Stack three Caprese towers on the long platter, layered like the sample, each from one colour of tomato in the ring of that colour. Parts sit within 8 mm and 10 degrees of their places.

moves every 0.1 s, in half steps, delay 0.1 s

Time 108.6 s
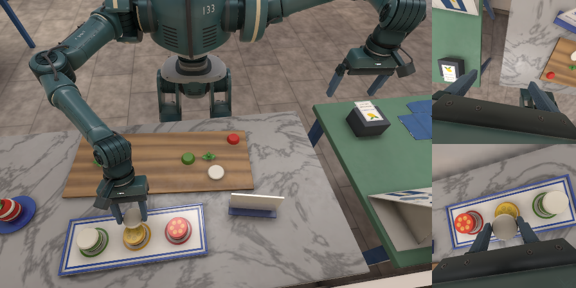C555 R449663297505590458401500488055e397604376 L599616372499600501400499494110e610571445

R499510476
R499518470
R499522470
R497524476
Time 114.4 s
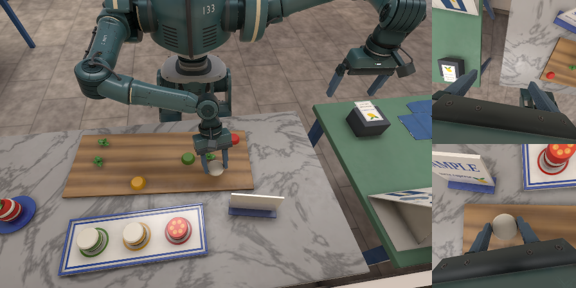C555 R504666337512591460404500470055e424604371 L600616372499600501400499494110e610571445

R449476412
R445490406
R445500406e480498501
R445504408
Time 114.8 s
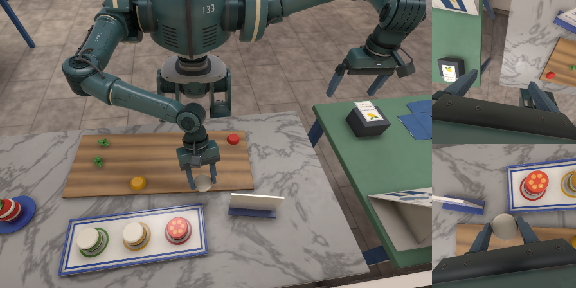C555 R492663316512591460404500470055e419603372 L599616372499600501400499494110e610571445

R447502412498500500500
R451504420
R464504441
R479502461
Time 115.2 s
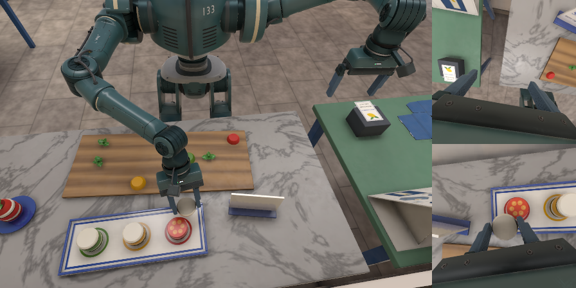C555 R483663303512591460404500470055e418605372 L599616371499600501400499494110e610572445

R493500484
hold
R500500500
hold
R498500498
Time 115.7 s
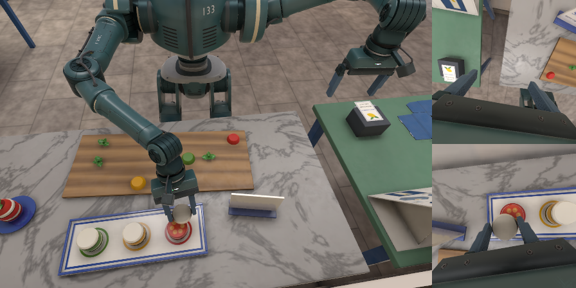C555 R482663300512591460404500470055e419605372 L599616372499600501400499494110e610572445

R494504490
R489508480
R485516474
R483522471
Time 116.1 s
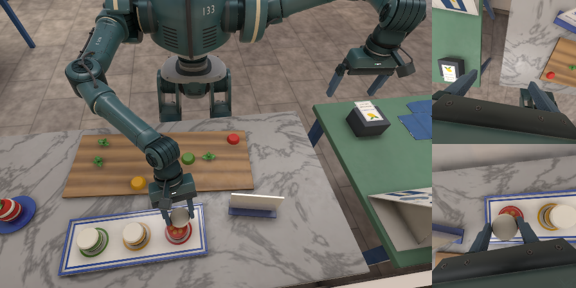C555 R480665297512591460404500470055e420607372 L599616372499600501400499494110e610572445

R489524480498500500500
R494524490
R498518496
R498512498
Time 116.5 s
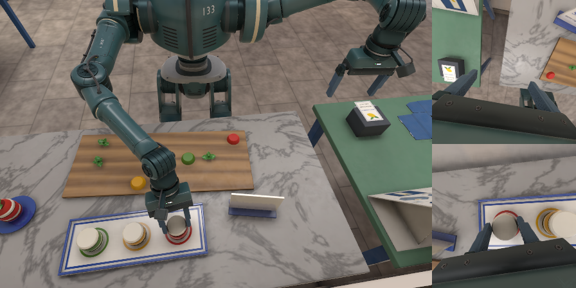C555 R478670294512590459404500471055e422610372 L599616372499600501400499494110e610572445

hold
R500502500500500500515
R500502500
hold
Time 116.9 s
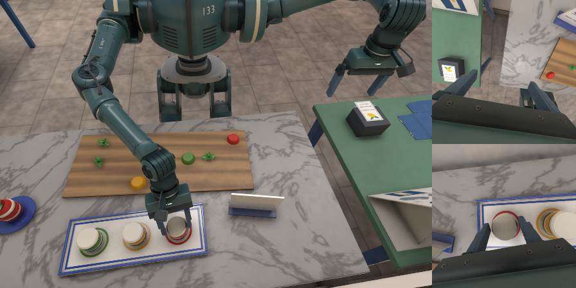C555 R478671294512590459404500470069e422610372 L599616372499600501400499494110e610572445

hold
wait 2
R500484500
R504470506
R515456528
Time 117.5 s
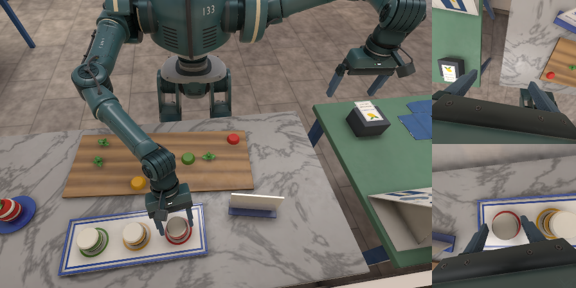C555 R479668294512590459404500470070e421609372 L599616371499600501400499494110e610572445

R530456555
R541466579
R549482594502500500494
R553494600
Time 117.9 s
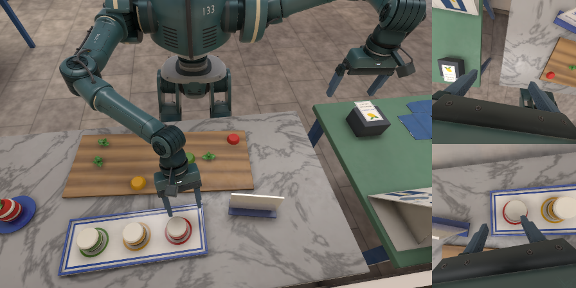C555 R486661309512590459404500470064e417603372 L599616372499600501400499494110e610572445

R555500600
R555506602
R553508602
R553510600
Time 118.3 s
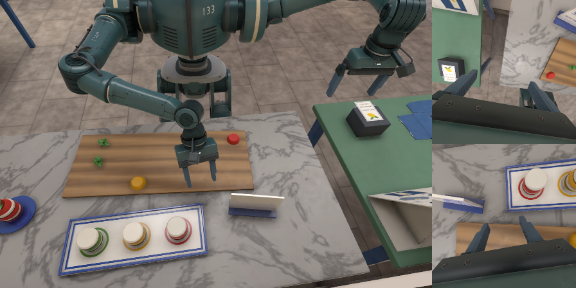C555 R499662333512590459404500471064e419602372 L599616372499600501400499494110e610572445

R553514600
R555518600e546500497
R553522600
R553524598502498500500
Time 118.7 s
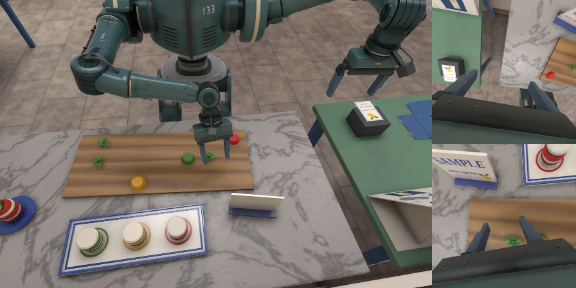C555 R508665351513590459404500471064e428602371 L599616371499600501400499494110e610571445

R551528598
R549530594
R545532585
R538532571
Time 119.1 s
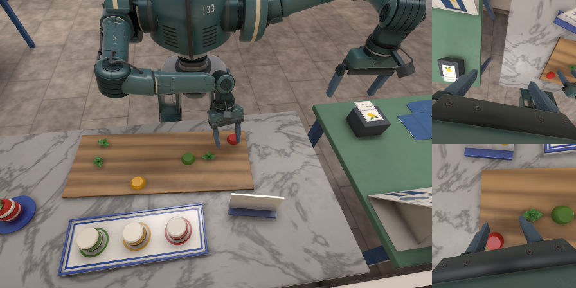C555 R520672372513591460405500470064e440607373 L599616372499600501400499494110e610571445

R528528555
R517526533
R508520514
R502512504
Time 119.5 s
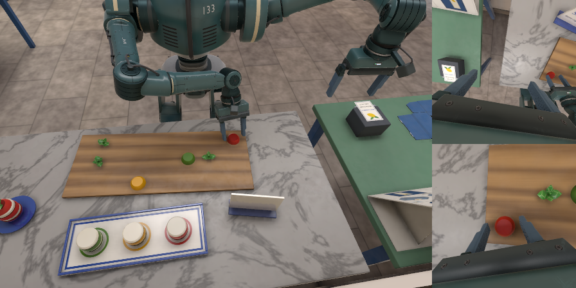C555 R523676378513591460405500470064e447611375 L599616372499600501400499494110e610571445

hold
R500500500
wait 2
R500504500500500502500
R500510498
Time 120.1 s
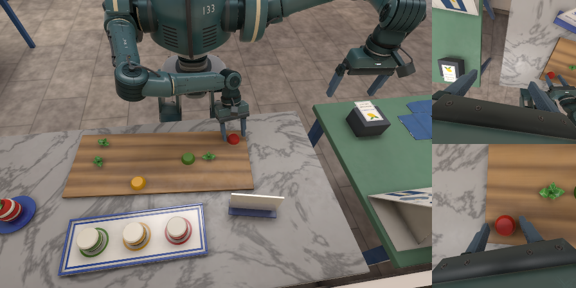C555 R523677378512591460405500470064e447611375 L599616372499600501400499494110e610571445

R502512500
R500510500
R500506500
hold
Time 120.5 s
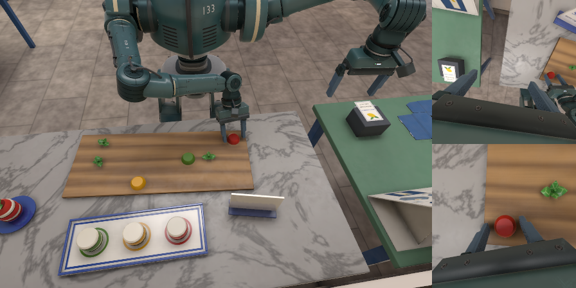C555 R523679378512591460405500470064e447612375 L599616372499600501400499494110e610571445

hold
R500500500500502500480
hold
R500500500500500500500
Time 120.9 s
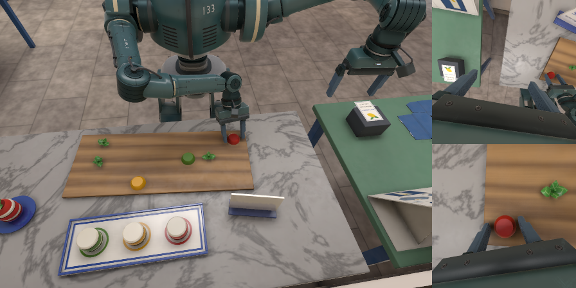C555 R523679378512591460404500471050e448612375 L599616372499600501400499494110e610571445

hold
hold
hold
hold
hold
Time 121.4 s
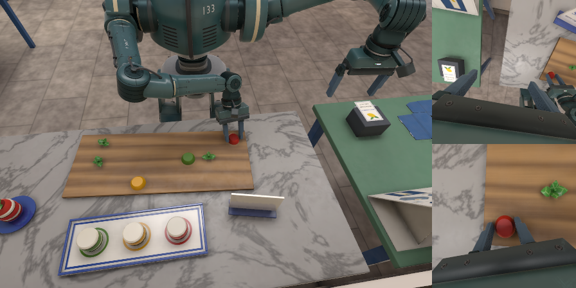C555 R523679378512591460405500470044e447612375 L599616372499600501400499494110e610571445

R500486500
R498470496
R489450480
R477438457500500500497e464458487
R466442433500500500496e444456484
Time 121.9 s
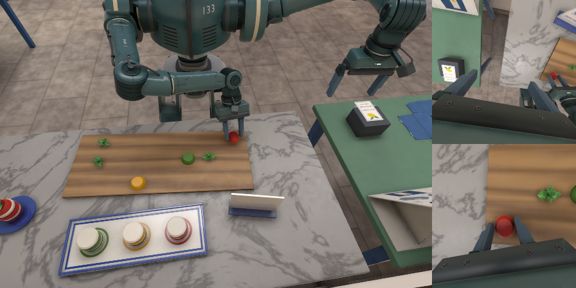C555 R521672375512591460405500470044e443607374 L600616372499600501400499494110e610571445

R457454417500500500509
R451468406500500500497
R449474404
R449478404
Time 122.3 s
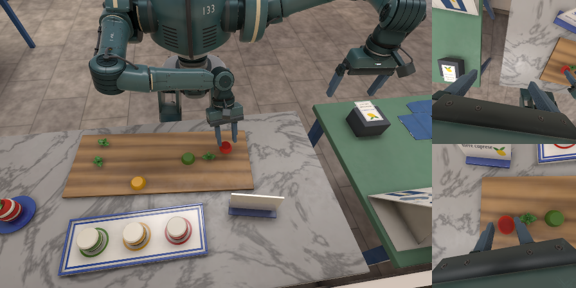C555 R512663358512591460405499470039e430601372 L599616372499600501400499494110e610571445

R453482408500500498497
R470490443
R489498480500500500497
hold
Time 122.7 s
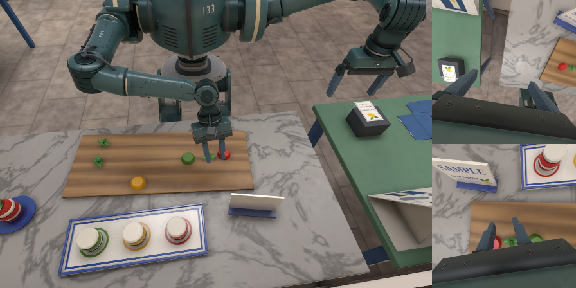C555 R504660343513591460405500470033e423601371 L599616371499600501400499494110e610571445

R502500502498500500497
hold
R498500500500500500497
hold
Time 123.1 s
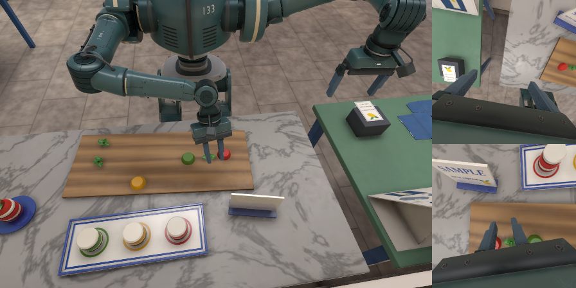C555 R504660343513591460405500470027e423601371 L599616372499600501400499494110e610571445

R500500500500502500497
hold
R500500500500500500497
R500500500
